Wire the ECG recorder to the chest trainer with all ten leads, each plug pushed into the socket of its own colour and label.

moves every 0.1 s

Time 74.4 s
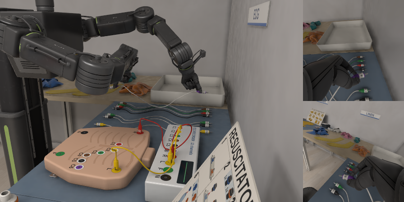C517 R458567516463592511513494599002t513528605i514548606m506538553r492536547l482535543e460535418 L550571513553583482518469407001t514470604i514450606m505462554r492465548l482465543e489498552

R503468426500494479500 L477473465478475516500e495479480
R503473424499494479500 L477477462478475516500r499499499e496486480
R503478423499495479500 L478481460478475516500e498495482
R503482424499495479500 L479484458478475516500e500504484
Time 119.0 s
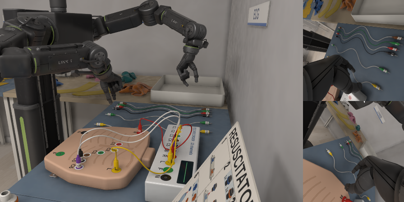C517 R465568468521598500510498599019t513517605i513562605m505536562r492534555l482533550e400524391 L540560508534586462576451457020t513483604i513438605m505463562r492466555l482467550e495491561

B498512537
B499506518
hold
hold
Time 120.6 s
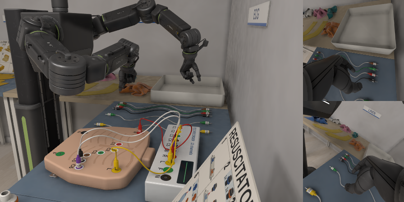C517 R467567508474596506515497599019t513517605i513562605m505536562r492534555l482533550e443534413 L549565534545587479545457422020t513483604i513438605m505463562r492466555l482467550e491488571

R499509577504505525500 L514519529518519487500e503508501
R499512577504504524500 L513522527518519488500e503510501
R499516577504504523500 L513524526518519488500e504514501
R499520577503504521500 L513527524517519489500e506521504
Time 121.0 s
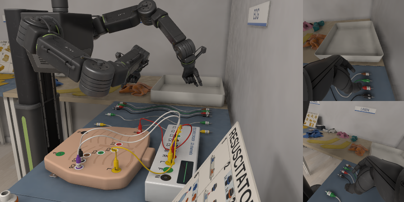C517 R466571533449585511519499598019t513517605i513562605m505536562r492534555l482533550e458541433 L554573543553584486522471407020t513483604i513438605m505463562r492466555l482467550e492490572

R498524576503504519500 L512529522517518489500e507528506
R498529575502504514500 L512532521516518489500e507531506
R497534572502503509500 L511536519516518488500e506535506
R496540566 L511538515516517488500e505541505
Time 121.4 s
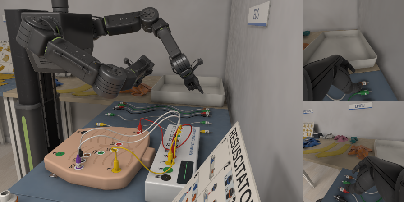C517 R465580557436576513522501598019t513517605i513562605m505536562r492534555l482533550e463549456 L559583550560579489499487401020t513483604i513438605m505463562r492466555l482467550e494499574

R496545558 L509540512515516489500e504546505
R496546543 L507537509510511492500
R497543530 L505532506e500538502
R498534516 L502524503
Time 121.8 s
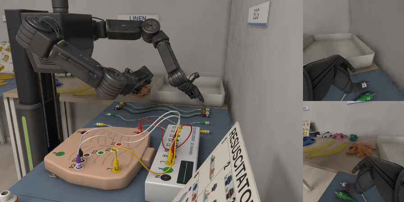C517 R464594571435575514522501597019t513517605i513562605m505536562r492534555l482533550e461555472 L562595553565576491487499401020t513483604i513438605m505463562r492466555l482467550e495512575

R499524507 L500517501501501499500
R499514502
hold
hold
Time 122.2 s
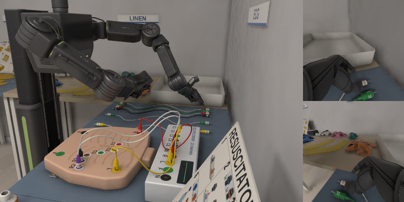C517 R464598572436575515523501597019t513517605i513562605m505536562r492534555l482533550e459558475 L562598553565575491486499401020t513483604i513438605m505463562r492466555l482467550e495516575

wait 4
R499499498 L499499499
R499499497 L499498498
hold
hold
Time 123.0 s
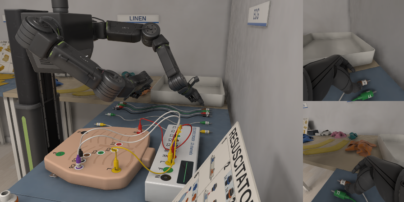C517 R464598572436576515523500597019t513517605i513562605m505536562r492534555l482533550e459558475 L562598553565575491486499401020t513483604i513438605m505463562r492466555l482467550e495516575

hold
hold
R494509500500499500500t500505500i500495500 L503509497500503500500t500495500i500504500e499514499
R490518500501497500500 L507518495501506500500e498524497
R490522500t500505500i500495500 L507522495i500504500e496528498
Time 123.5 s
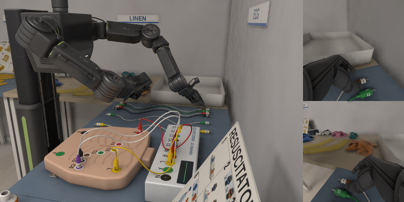C517 R463601572436575514522500598014t513520605i513559605m505536562r492534555l482533550e458559475 L563601552565576489484500401015t513480604i513441605m505463562r492466555l482467550e495519575

R493520500t500505500i500495500 L504519497t500496500i500504500e496523498
Rt500505500i500495500 L500512499t500497500i500504500e497516500
R498506500i500495500 Lt500496500i500504500e498509501
Rt499505500i500495500 Lt499497500i500504500
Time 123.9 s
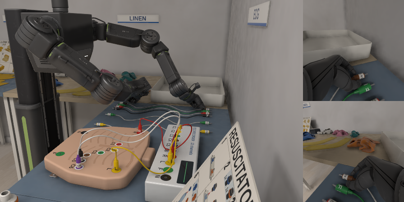C517 R461606572436575514520500598007t514525605i513553605m505536562r492534555l482533550e456561477 L564605551564576488481500402010t514476604i513445605m505463562r492466555l482467550e494525575

Rt499505500i501495500 L499501500t499496500i500505500
Rt499505500i501494500 Lt499496500i500505500
Rt499506500i501494500 Lt499496500i500505500
Rt499506498i501494498 Lt499495500i501506500
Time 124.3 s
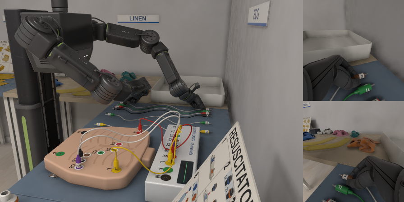C517 R461606572436575514520499598002t514528605i514550606m505536562r492534555l482533550e456561477 L564605552565575488481500402004t514473605i513449606m505463562r492466555l482467550e494525575

Rt500514495i502487495m500500498r500500498l500500498 Lt499499500i500504500
Rt500521491i503480490m500500497 Lt499492498i501509497m500500499l500500499
Rt500522490r500500497l501500498 Lt500484494i502516493m500500497r500500498l500500498
Rt500520492i503481492m500500497l501500498 Lt501481492i503518491l501500498
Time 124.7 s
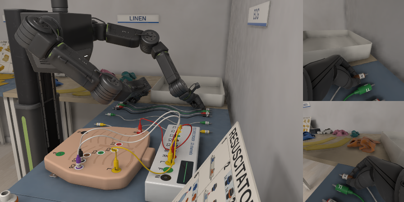C517 R461606572436575514520500598001t515529605i515549606m505536560r492534553l482533548e456561477 L564605552565575488481500402002t514472605i513452606m505463561r492466555l482467549e494525575

Rt499518493i501483493m500500497r500500498 Lt500483493i503515493m500500497r500500497l501500498
R500500499t499516494i502484494r500500498l500500498 L499500500t500485494i502514494m500500497l501500498
R500499499i503485494m500500497r500500498l500500498 L499498500t500487495i499513494r500500498
R500495499t500515495i502486495r500500498 L499494500t500488496i501513495m500500497r500500498l500500498
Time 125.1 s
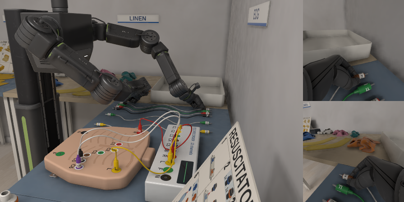C517 R461606572436575514520499598001t514529605i513549606m505536557r492534551l482533546e456561477 L564606551564576488481500402001t514471604i513452605m505463557r492467552l483467547e494525575

R499490499m500500497r500500498l500501498 L499489500i502512495r500500498l500500498
R498478498t500512496i502488495r500500498 L499477499t500492498i501508498m500500498r500500498
R498464496t500508498i501491497m500501498r500501498 L498463498t500495499i501505499m500500498r500499498l500499498
R500449491499500497500t500506498i501493498r500501499l500501500 L496451497497497501500l500499499
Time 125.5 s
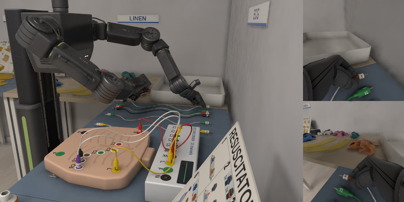C517 R461600572436575514521500598001t513529605i513549606m505537554r492534549l482534544e457559475 L564600551564576488481500402002t513472604i513451606m506463555r492467550l482467545e494521577

R502438482498500493500t501508498i502492498m500501500r500502500e522467473 L494441496491491504500i501506498m500499500
R505434472496500488500t501510497i502490497e518474479 L490439493485484507500t501493498i501507497r499499500e500459515
R506437462495500484500t501511497i502489496r499501499e522455458 L487443489480479509500t501492498i501508497r499499499e498458509
R507443453495501482500t501512496i501488495m500500499l500501499e519452452 L484450485477476511500t501490497i501509497m500500499l500499499e498461502
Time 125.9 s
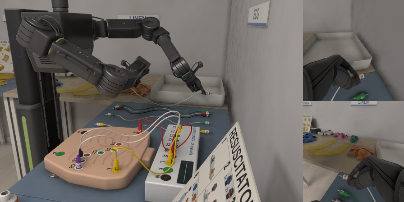C517 R463581565445583511521501598002t513529605i514549606m505538554r492535548l482534544e464549465 L562582550562577486495486401003t514472604i514451605m506462555r491465549l482466544e494507582

R508450446494501480500t501513496i501487495 L483457480475474512500t501489496i501510496m500500498r500499499e496462494
R509457442494500480500t502514495i502487495r500501499 L483463476474473513500t501488496i502511496r500499499e496469491
R510464439494500480500 L483468473473472513500r500499499l500500499e496475490
R510470436493500480500 L483473470473472513500e497483490
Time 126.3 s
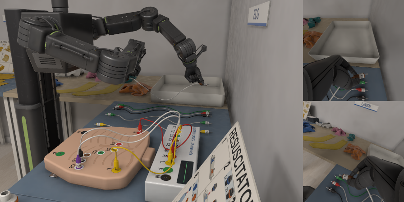C517 R468566547465593507522501597001t514529605i513549605m506538553r491536547l482535543e467534448 L557569543557580481526461412002t514471604i514451605m506462553r491464548l482465543e493496581

R511474434493500479500 L484477468473472513500e498488489
R511478433493500480500 L485481465474473512500e499493489
R511483434493500480500 L486484464474473512500e500498491
R509487442494500483500 L489488468477477511500
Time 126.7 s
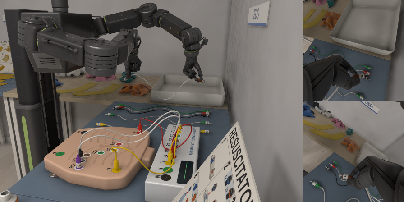C517 R472559525487599501523502597001t514529605i513549606m506538553r491536547l482535543e461525430 L552563532553581474556444439002t514471604i514451605m506462553r491464547l482465543e492493578

R507492455495500486500 L492491475482482508500
R505496471 L495495484488488505500
R503498485498500495500 Lt502491497i501510497
R501499494t501509497i502490497 L498499497t501495498i500506498
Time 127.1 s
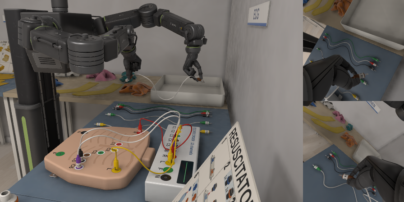C517 R475557514500600497524503597001t514529605i513549606m506538553r491536547l482535543e454522420 L551561525552580470568440459002t514471604i514451605m506462553r491464547l482465543e493494577

R500499498499500499500t501506498i501493498m500500501r500500501l500499500 Lt501496499i500505499m500501501r500500501l501500501
Rm500500502r500499501l501499501 Lm500501502
Rr500499502 Lr500501502l501501502
Rm500500502l501499502 Li501505498m500500502
